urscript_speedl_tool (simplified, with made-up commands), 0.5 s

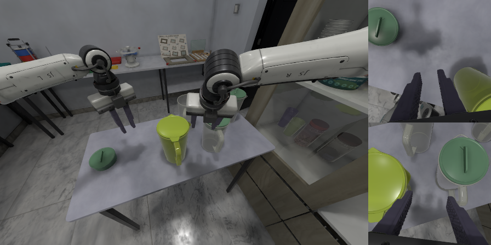R 73 324 334, 2 91 41, 100 2 -9, 64. L -231 359 357, 2 100 1, 69 -2 73, 30. Base. Head 0 43. Camera 1348, 0 68 73, 100 0 0

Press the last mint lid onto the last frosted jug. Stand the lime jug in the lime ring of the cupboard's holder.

right: speedl(in_tool([-0.181, -0.084, -0.007, 0.17, 0.40, -0.30]), a=5)
right: rq_move(128)
left: speedl(in_tool([0.147, -0.180, 0.113, 0.00, 0.00, 0.52]), a=5)
left: rq_move(195)
set_base([0.000, 0.000, 0.000])
set_head([0.00, 0.00])
